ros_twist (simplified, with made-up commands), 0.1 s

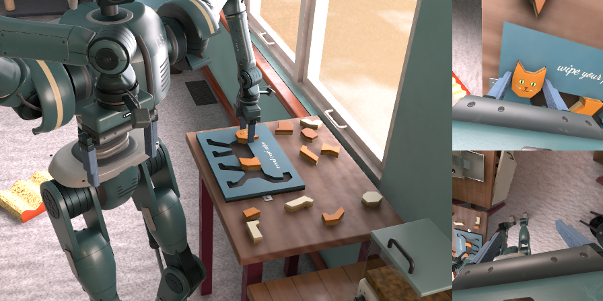R 386 -250 494, 0 0 -100, 0 -100 0, 110. L -2 525 31, 0 1 -100, 88 -48 0, 65. Base. Camera 1052 -715 1070, -56 61 -56, 72 69 3

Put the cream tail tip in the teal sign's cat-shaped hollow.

right_twist: {linear: {x: 0.000, y: 0.000, z: 0.000}, angular: {x: 0.00, y: 0.00, z: 0.00}}
right_gripper: {position: 0.110}
left_twist: {linear: {x: 0.000, y: 0.000, z: 0.030}, angular: {x: 0.00, y: 0.00, z: 0.00}}
left_gripper: {position: 0.073}
cmd_vel: {linear: {x: 0.000, y: 0.000}, angular: {z: 0.00}}
